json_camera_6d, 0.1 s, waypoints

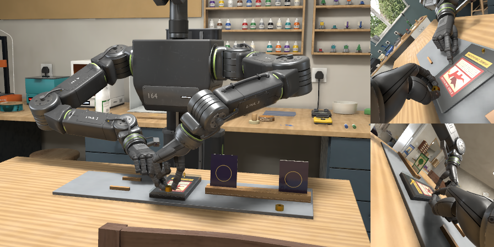R -81 153 1160, 19 95 -25, 38 -31 -87, 0, tips 28 65 79, 24 92 102, 4 34 54, -8 32 50, -19 31 46. L -37 140 1041, 2 99 16, 96 3 -28, 10, tips 14 -29 104, 20 -50 105, 5 -51 105, -8 -35 47, -18 -35 43. Base. Camera 354, 0 -99 -17
{"right": {"position": [-0.081, 0.153, 1.160], "rotation": [0.905, -0.074, 0.419, 0.379, -0.307, -0.873], "gripper": 0.000, "thumb": [0.028, 0.065, 0.079], "index": [0.024, 0.092, 0.102], "middle": [0.004, 0.034, 0.054], "ring": [-0.008, 0.032, 0.050], "little": [-0.019, 0.031, 0.046]}, "left": {"position": [-0.037, 0.140, 1.041], "rotation": [0.278, -0.163, 0.947, 0.960, 0.028, -0.277], "gripper": 0.010, "thumb": [0.014, -0.029, 0.104], "index": [0.020, -0.050, 0.105], "middle": [0.005, -0.051, 0.105], "ring": [-0.008, -0.035, 0.047], "little": [-0.018, -0.035, 0.043]}, "base": [0.000, 0.000, 0.000]}

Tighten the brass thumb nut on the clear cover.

{"right": {"position": [-0.082, 0.158, 1.161], "rotation": [0.907, -0.071, 0.415, 0.381, -0.281, -0.881], "gripper": 0.000, "thumb": [0.028, 0.067, 0.080], "index": [0.022, 0.078, 0.105], "middle": [0.004, 0.034, 0.054], "ring": [-0.008, 0.031, 0.050], "little": [-0.019, 0.031, 0.046]}, "left": {"position": [-0.039, 0.140, 1.041], "rotation": [0.756, -0.112, 0.644, 0.654, 0.130, -0.745], "gripper": 0.000, "thumb": [0.014, -0.032, 0.103], "index": [0.020, -0.048, 0.104], "middle": [0.005, -0.049, 0.104], "ring": [-0.008, -0.035, 0.048], "little": [-0.018, -0.034, 0.043]}, "base": [0.000, 0.000, 0.000]}
